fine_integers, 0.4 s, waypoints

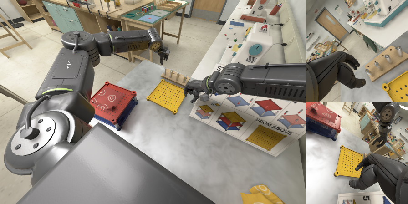R 466 62 168, -3 -2 -100, 47 88 -3, 18, tips 13 18 104, 13 61 105, 5 37 62, -8 34 55, -19 34 49. L 669 306 161, 8 0 -100, -100 -2 -8, 36, tips 13 -15 105, 20 -64 105, 6 -62 105, -8 -34 55, -18 -33 50. Base. Head 32 54. Camera 116 40 561, 49 31 -81, 53 -85 0
46580,6174,16755,-7475,-30271,369,1829,1256,1789,10430,1253,6074,10510,518,3682,6231,-842,3428,5525,-1853,3362,4927,66886,30571,16078,-22068,21574,-904,3571,1279,-1476,10466,1963,-6366,10518,556,-6248,10534,-844,-3367,5533,-1799,-3304,4978,0,0,0,5588,9439

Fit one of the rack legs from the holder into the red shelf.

46553,6190,16756,-7471,-30265,360,1811,1294,1746,10397,1235,6086,10463,514,3689,6249,-844,3429,5529,-1840,3363,4937,70537,30974,12893,-23024,20403,-890,2804,1281,-1728,10468,1962,-6129,10523,455,-6143,10532,-841,-3329,5522,-1799,-3305,5080,-6,9,1,5582,9438
